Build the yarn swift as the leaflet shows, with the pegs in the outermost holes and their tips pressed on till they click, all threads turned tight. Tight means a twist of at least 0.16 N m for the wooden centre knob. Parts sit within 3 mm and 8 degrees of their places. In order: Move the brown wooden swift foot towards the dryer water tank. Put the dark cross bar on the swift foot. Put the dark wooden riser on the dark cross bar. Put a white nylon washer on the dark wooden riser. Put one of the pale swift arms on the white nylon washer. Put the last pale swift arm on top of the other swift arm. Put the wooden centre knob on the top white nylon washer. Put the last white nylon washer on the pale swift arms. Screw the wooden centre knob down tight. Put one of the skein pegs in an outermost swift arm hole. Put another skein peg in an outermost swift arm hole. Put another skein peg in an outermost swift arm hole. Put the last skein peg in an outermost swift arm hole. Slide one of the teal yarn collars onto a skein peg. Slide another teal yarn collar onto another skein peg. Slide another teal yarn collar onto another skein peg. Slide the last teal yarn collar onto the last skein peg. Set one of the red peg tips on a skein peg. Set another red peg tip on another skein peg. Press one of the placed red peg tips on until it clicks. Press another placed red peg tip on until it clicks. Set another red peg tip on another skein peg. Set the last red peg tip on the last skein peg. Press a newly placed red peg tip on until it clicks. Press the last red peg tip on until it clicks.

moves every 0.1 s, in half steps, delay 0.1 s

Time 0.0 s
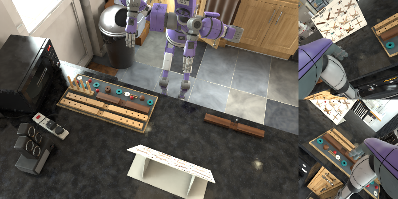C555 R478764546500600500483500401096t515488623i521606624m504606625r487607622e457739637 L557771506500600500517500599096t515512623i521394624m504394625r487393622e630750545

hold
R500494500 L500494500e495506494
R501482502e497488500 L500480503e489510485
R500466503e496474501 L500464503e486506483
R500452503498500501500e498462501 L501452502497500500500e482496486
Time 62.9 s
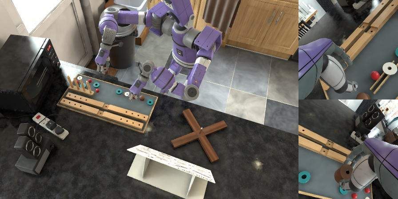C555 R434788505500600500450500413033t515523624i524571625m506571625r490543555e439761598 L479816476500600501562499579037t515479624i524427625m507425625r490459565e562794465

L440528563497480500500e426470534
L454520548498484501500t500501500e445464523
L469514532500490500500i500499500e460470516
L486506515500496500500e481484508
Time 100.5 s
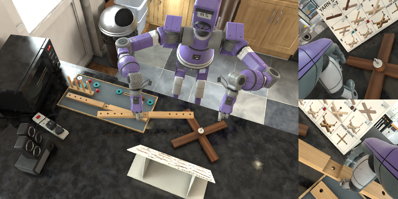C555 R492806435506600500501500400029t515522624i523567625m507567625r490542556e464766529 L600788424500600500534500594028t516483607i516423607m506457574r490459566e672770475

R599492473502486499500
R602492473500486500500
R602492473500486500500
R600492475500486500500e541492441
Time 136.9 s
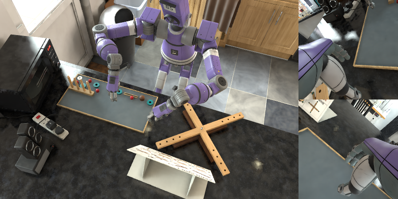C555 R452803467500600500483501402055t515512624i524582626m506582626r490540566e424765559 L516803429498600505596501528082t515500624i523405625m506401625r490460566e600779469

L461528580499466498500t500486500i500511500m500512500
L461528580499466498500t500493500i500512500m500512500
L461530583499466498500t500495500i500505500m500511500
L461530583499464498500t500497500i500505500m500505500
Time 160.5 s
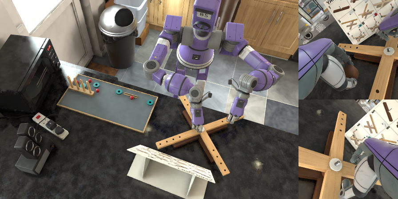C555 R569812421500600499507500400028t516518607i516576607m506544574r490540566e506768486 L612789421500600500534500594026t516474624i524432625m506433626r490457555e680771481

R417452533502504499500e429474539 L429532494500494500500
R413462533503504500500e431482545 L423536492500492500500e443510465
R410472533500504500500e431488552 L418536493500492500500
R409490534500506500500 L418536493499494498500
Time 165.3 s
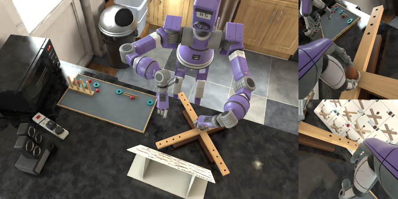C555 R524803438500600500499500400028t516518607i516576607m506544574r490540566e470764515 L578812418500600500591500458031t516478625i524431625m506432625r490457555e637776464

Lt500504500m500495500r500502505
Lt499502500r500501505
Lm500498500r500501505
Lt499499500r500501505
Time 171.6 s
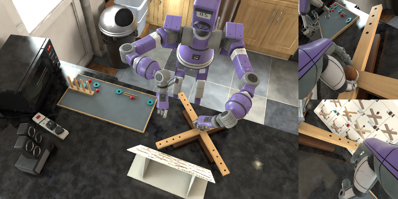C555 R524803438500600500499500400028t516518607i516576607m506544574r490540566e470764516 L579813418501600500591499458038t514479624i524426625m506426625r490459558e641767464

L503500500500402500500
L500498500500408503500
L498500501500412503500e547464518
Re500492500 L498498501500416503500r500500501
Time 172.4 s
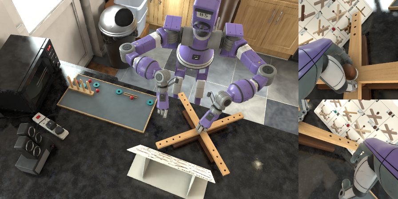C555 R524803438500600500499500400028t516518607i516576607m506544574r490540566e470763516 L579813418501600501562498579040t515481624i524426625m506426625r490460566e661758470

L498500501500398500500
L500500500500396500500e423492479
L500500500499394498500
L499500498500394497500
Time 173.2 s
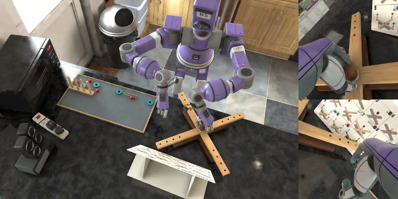C555 R524803438500600500499500400028t516518607i516576607m506544574r490540566e470763516 L579813418498600500422498562040t515481624i524426625m506426625r490460566e629756463

L500500503502402499500m500504500e403506513
L498498501502440499500t500496500i500505500m500504500
L498500501500480500500t500497500i500504500m500504500
L501500502500498500500t500495499i500503499m500502499
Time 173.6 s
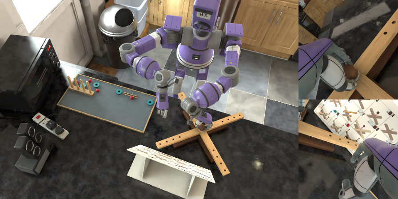C555 R524803438500600500499500400028t516518607i516576607m506544574r490540566e470763516 L579813418498600500400498502031t515476624i523431625m506430625r490460566e611756466

Lt502480494i499510497m500508497r500500498
L500500500500508500500t503468488i498515495m500513494r500500497
L500500500499544498500t503475492i498512497m500510497
L502500499499582498500t503475492i498514496m500510496r500500497e567466491
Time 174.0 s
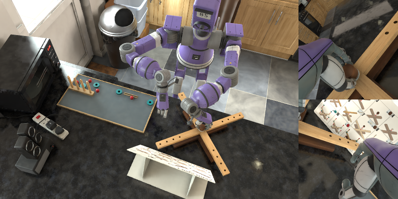C555 R524803438500600500499500400028t516518607i516576607m506544574r490540566e470763516 L579813418498600500400498503026t515474624i524432625m506433624r490460564e611756466

L502500499500602500500t503475492i498515496m500511497r500500497
L502500499501604502500t503473491i498516496m500512496
L499500498501604502500t503471489i498516495r500499497e590476502
L499500498500602500500t502472490
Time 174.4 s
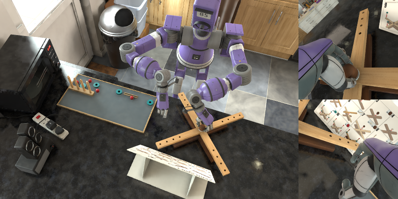C555 R524803438500600500499500400028t516518607i516576607m506544574r490540566e470763516 L579813418499600500426499567025t515473624i523432625m506434624r490460561e629750464

L498500501500604500500t502475492i499514496m500510496r500499497e590490512
L498500501501604502500t502478493i499512496m500509496r500499497
L498500501503604500500t502479494i499511497m500508497
L498500501501604502500t502482495m500508497r500499498e570512518
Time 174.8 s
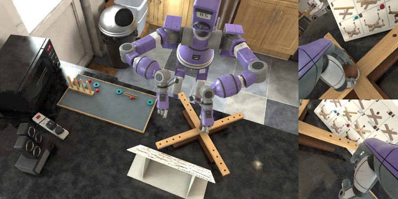C555 R524803438500600500499500400028t516518607i516576607m506544574r490540566e470763516 L579813418500600501495499600025t515473624i524432625m506433624r490458558e648747467

L497500502501596502500i498511497r500499499
L497500502501584502500t502483495m500508497e533508511
L498500501501578502500
L498500501501578502500t503481494
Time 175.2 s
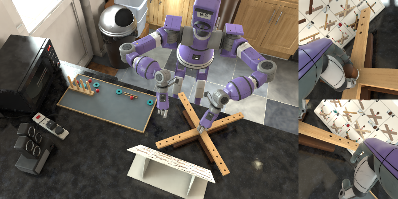C555 R524803438500600500499500400028t516518607i516576607m506544574r490540566e470763516 L579813418501600501563499578026t515473624i523432625m506433624r490457556e660750470

L497500502501576502500t503478493i499513496m500510496
L497500502500580500500e481572487
L500500503502592499500t503477492i499514496
L501500502502596499500t501488497i499507498m500505498
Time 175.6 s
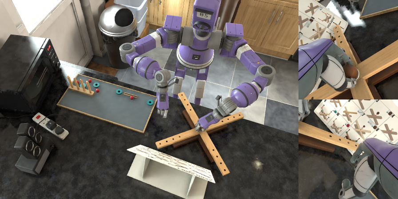C555 R524803438500600500499500400028t516518607i516576607m506544574r490540566e470763516 L579813418501600500596499529026t515474624i524432625m506433624r490457556e659761469

L500500503500604500500t499500500i499500500m499500500
L500500503500582500500t500501500i499499500m500499500
L500500503500538500500t500502500i500498500m500498500
L501500502t500501500i500498500m500497500
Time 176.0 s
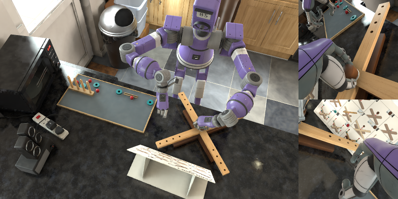C555 R524803438500600500499500400028t516518607i516576607m506544574r490540566e470763516 L579813418501600500592500462029t515476624i523431625m506432624r490457556e642767464

Lt500502500i500497500m500497500
Lt500503500i500497500m500497500
Lr500500501
L500500500m500498500r500501505
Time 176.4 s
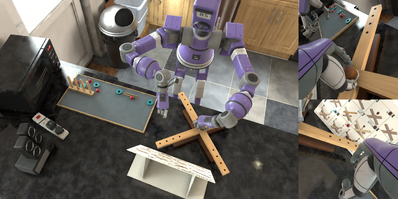C555 R524803438500600500499500400028t516518607i516576607m506544574r490540566e470763516 L579813418501600500590499457034t515478624i524428625m506429624r490457556e641767464

L500500503499496498500m500498501r500503506
L501500502499464498500t500501500r500503507
L501500502500424500500r500501505
L503500500500406500500r500500504e591486523
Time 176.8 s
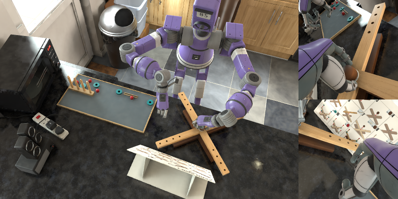C555 R524803438500600500499500400028t516518607i516576607m506544574r490540566e470763516 L579813418502600500595498468038t515479624i524427625m506427625r490460562e645767464

L501500502500404503500
L498498501500408503500
L498498501500412503500
L500500500498416501500
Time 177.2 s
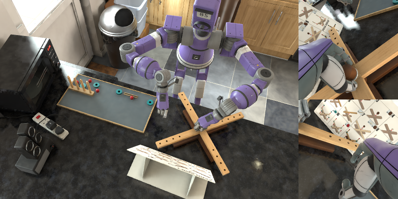C555 R524803438500600500499500400028t516518607i516576607m506544574r490540566e470763516 L579813419502600501593498536038t515480624i524427625m506426625r490460566e660762469

L500500500500414500500
L498498501501412502500
L498500501498404501500
L499500498500398500500
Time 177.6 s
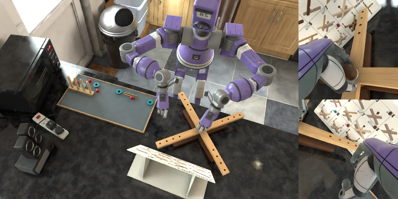C555 R524803438500600500499500400028t516518607i516576607m506544574r490540566e470763516 L579813419500600502552498585038t515480624i524427625m506426625r490460566e661757469

L499500498500394500500e425488478
L500500500499394498500
L500500500500394497500
L500500500502396499500e402508487
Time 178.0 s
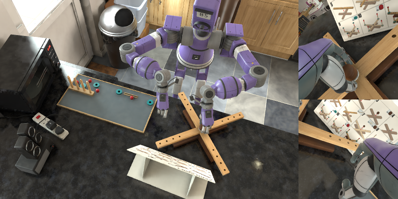C555 R524803438500600500499500400028t516518607i516576607m506544574r490540566e470763516 L579813418498600501476499597038t515480624i524427625m506426625r490460566e646756465

L500502503502394499500e400496495
L500502503502396499500m500501500e398486502
L500500503502394499500t500496500i500504500m500505500e398486509
L500500503502398499500e401500513
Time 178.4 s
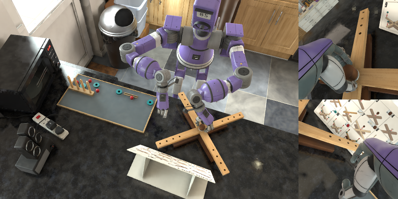C555 R524803438500600500499500400028t516518607i516576607m506544574r490540566e470763516 L579813418498600500414498551038t515480624i524427625m506426625r490460566e625755464

L498498501500428497500t500496500i500504500m500505500
L498500501502470499500t500501500i500504500m500504500e470502509
L501500502500494500500t501494499m500503499
Lt502480495i499509498m500509497r500499498
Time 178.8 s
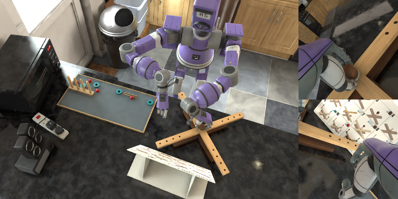C555 R524803438500600500499500400028t516518607i516576607m506544574r490540566e470763516 L579813419499600500400499501030t515477624i524431625m506432625r490460566e611755466

L500500500500502500500i499509497m500508496r500500497
L499500498500532500500m500507497
L502500499500574500500t501480494i498510497m500508497r500500497
L503500500500598500500t502478493i498512497m500510496r500500497e583464492
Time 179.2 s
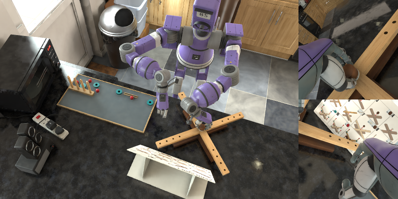C555 R524803438500600500499500400028t516518607i516576607m506544574r490540566e470763516 L579813419499600500401499510026t515474624i524432625m506434624r490460563e613754465

L502500499500604500500t502476492i498513496m500511496
L500500500500604500500t502473491i498514496m499512496r500499497e591468503
L500500500500604500500m499512495
L500500500501604502500t501475491m500511495r500499497
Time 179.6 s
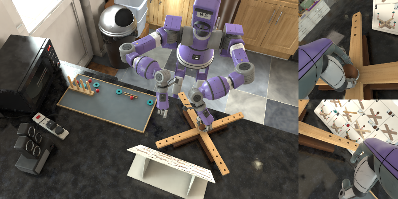C555 R524803438500600500499500400028t516518607i516576607m506544574r490540566e470763516 L579813419499600500435499576025t516473624i524432625m506434624r490459560e632747465

L500500500501604502500t501477492i498513496m500510496e594502514
L500500500500602500500t501479494i498512497m500509497r500499498
L498500501500604500500t501481494i498511497m500509497e576508519
L498500501501596502500t500482494r500499499
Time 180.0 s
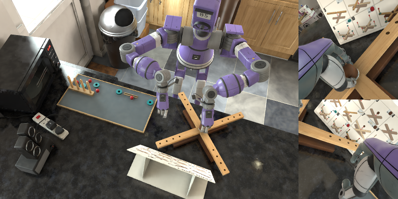C555 R524803438500600500499500400028t516518607i516576607m506544574r490540566e470763516 L579813418500600501509499600025t516473624i524432625m505434625r490458557e651747468

L498500501501584502500t500483495i499511497m501508497r500499499e538510512
L498500501503580500500t500484495
L498500501503576500500t501483495m500509496
L498500501501574502500t501482495
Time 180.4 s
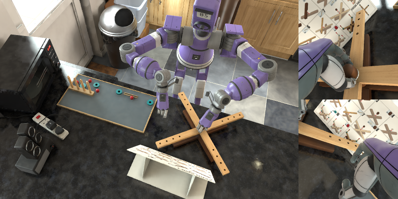C555 R524803438500600500499500400028t516518607i516576607m506544574r490540566e470763516 L579813418502600501570499572026t515473624i524431625m506433625r490457556e660749470

L498498501501576502500t502481494i498512497m500510496e492568489
L501500502503584500500t502480494e474580484
L501500502500592500500t501484496i499509498m500508498
L501500502500598500500t500495499i500503499m500503499
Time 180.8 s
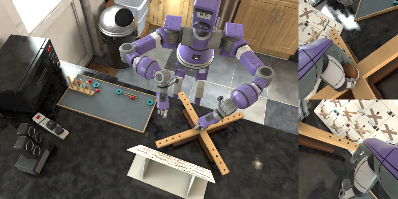C555 R524803438500600500499500400028t516518607i516576607m506544574r490540566e470763516 L579813418501600501596499528026t515473624i524432625m506434624r490457556e658762468

L500500503500596500500t500501500i500499500m500499500
L500500503500560500500t500502500i500499500
L501498502499522498500t500502500i500498500m500498500
L503500500499504498500t500501500i500497500m500498500
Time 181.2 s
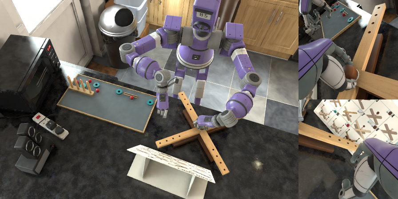C555 R524803438500600500499500400028t516518607i516576607m506544574r490540566e470763516 L579813419500600501591500459029t515476624i524431625m506432625r490457556e642767464

Lt500503500i500496500m500496500
Li500498500
L500500500499486498500r500500501
L500500500499446498500m500499500r500502505e563492512
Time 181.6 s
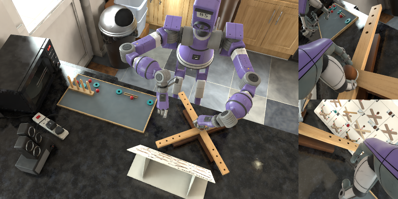C555 R524803438500600500499500400028t516518607i516576607m506544574r490540566e470763516 L579813419501600500590499457036t514478624i524427625m506428625r490457556e642767464

L500500500500414500500t500501500i500499500m500499500r500501505
L500498503500406500500r500501505
L500500503500408503500r500501505e562468522
L498498501500412503500t501501500r500501505
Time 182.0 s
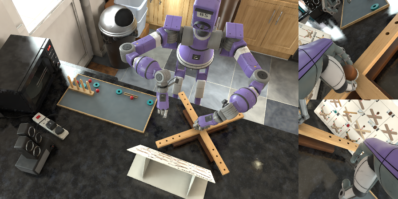C555 R524803438500600500499500400028t516518607i516576607m506544574r490540566e470763516 L579813419503600501599497510038t514479624i524427625m506427625r490458561e656764467

L498498501500418503500r500501504
L500500500500418500500
L500500500500416500500
L498500501498410501500
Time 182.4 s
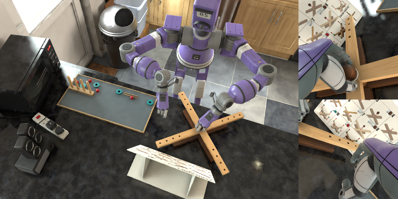C555 R524803438500600500499500400028t516518607i516576607m506544574r490540566e470763516 L579813419501600502573498568039t515480624i524426625m506427625r490459566e662756470

L499500498498404501500
L499500498500398500500
L500500500500396500500e420490479
L500500500500392500500
